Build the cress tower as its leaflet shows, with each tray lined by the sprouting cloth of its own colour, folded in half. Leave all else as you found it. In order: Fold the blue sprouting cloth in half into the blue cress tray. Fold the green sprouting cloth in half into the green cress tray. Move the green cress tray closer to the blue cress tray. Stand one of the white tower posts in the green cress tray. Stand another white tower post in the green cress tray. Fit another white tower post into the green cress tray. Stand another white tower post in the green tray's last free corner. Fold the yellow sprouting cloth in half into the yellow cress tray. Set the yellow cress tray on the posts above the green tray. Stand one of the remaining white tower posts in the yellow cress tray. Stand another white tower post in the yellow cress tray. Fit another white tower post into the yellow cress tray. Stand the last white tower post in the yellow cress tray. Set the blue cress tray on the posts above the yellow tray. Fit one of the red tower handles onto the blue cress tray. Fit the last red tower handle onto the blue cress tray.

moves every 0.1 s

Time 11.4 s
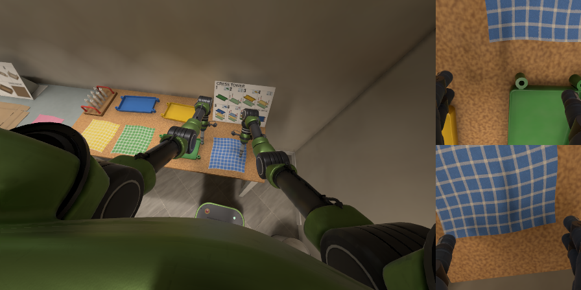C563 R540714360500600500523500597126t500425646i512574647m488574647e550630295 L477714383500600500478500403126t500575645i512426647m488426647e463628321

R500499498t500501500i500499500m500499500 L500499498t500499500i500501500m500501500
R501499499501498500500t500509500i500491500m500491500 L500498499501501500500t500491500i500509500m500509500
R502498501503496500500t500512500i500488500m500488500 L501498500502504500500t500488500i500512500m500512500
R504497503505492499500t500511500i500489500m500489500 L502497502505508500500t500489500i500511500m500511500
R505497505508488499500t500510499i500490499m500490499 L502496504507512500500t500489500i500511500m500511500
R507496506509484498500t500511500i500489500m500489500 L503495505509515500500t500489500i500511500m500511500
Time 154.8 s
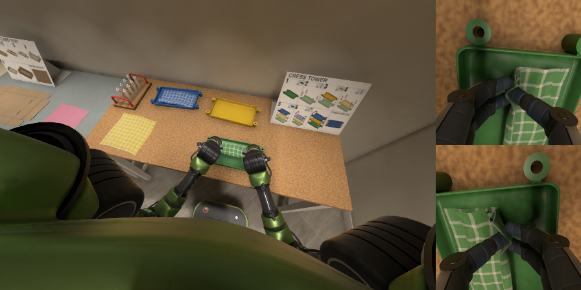C562 R541685323503599513477514404000t500493644i512505646m488504647e562655220 L497685334503599514521486597000t500508644i512496646m488496646e438654244

L499500499
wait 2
Rt500526483i500479487m500478487 Lt500474484i500521488m500521488
Rt500509494i500496495m500496495 Lt500491494i500504495m500504495
Rt500487500i500516499m500517499 Lt500513501i500484500m500484500
Rt500479501i500523500m500524500 Lt500521501i500477500m500477500
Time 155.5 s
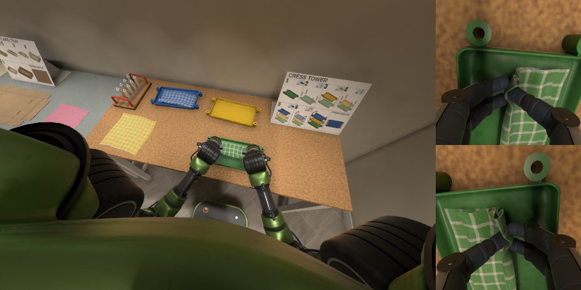C562 R541685323503599513477514404004t500489643i512511645m488510645e562655220 L496685334503599514521486597005t500511643i512489646m488490645e438654244

Rt500475503i500524502m500525501 Lt500525503i500476501m500475501
Rt500486501i500514501m500514501 Lt500514501i500486500m500486500
Rt500495500i500505500m500505500 Lt500504500i500495500m500495500
hold
Rt500501500i500499500 Lt500499500i500501500
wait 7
R500498499 L500498499
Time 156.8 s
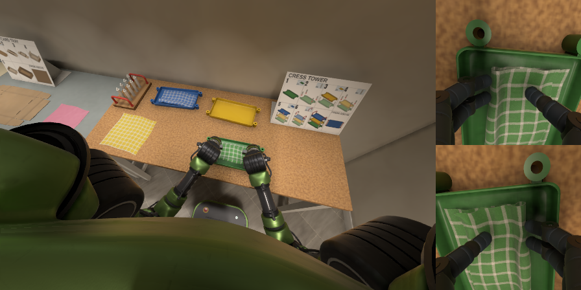C562 R541685323503599513477514404040t500471645i512528646m488528646e562655220 L496685334503599514521486597040t500529645i512472646m488472646e438654244

R499497498 L500497498
R499494497 L500494497499500500500
R499491496499500500500 L499491496
R499489496498500501500 L499488496498500501500
R499487497497500501500 L499487496497500501500
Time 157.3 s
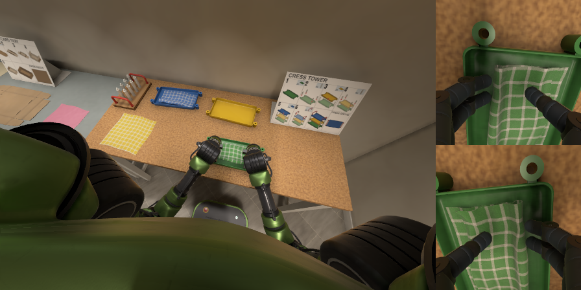C562 R541683322502599512477512404040t500471645i512528646m488528646e562655220 L496682333503599512521488597040t500529645i512472646m488472646e439654245

R500487497497500501500 L500487497497500501500
R500487498497500501500 L500488498497500501500
R500488499497500501500 L500488500497500501500
R501490501496500501500 L499489501496500501500
R502491502495499501500 L499491503495500501500
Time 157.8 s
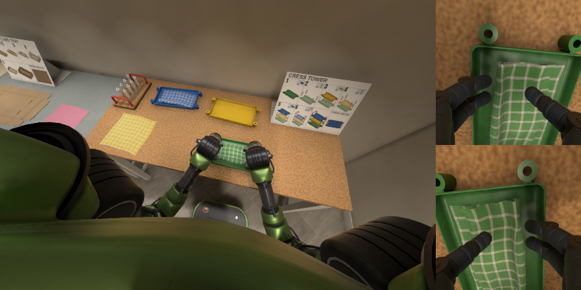C562 R541678322501600508477508403040t500471645i512528646m488528646e560655223 L496678332502600507521493597040t500529645i512472646m488472646e441655248

R503491504495499501500 L499491505495500501500
R505492505496499500500 L499493506496500501500
R505493505496500501500 L499493507496501501500
R505495505497500500500 L499495506
R504496504497500501500 L499496506497500501500
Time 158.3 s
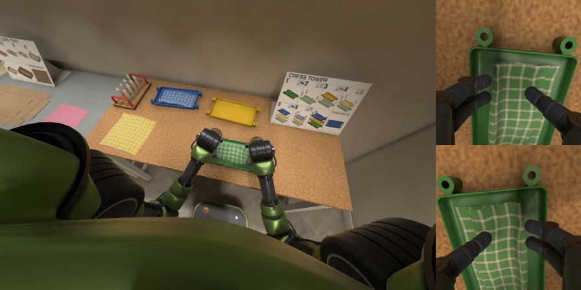C562 R543675324500600502477502403040t500471645i512528646m488528646e558656229 L496675335500600501522499598040t500529645i512472646m488472646e446656253

R503498503
L500498502499500500500
L500499500
hold
R500499499
hold
Lt500501500
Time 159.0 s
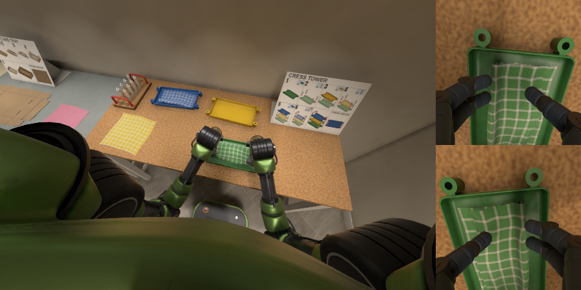C562 R543675325500600500477500403040t500471645i512528646m488528646e557656231 L496675336500600500522500598040t500529645i512472646m488472646e447656254

Lt500511502i500489502m500489502
Lt500537501i500467501m500467501
Lt500560490i500446493m500446493
Lt500559482i500438481m500438481
Lt500539481i500455481m500455481
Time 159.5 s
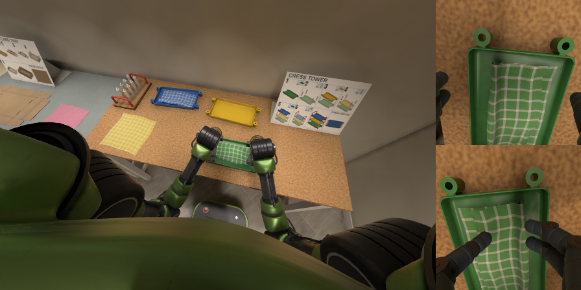C562 R543675325500600500477500403040t500471645i512528646m488528646e557656231 L496675336500600500522500598126t500590637i512413639m488413639e447656254

Lt500520486i500475485m500475485
Li500491493
hold
Rt500499500i500501500
Rt500488502i500511502m500511502
Rt500463501i500533501m500533501
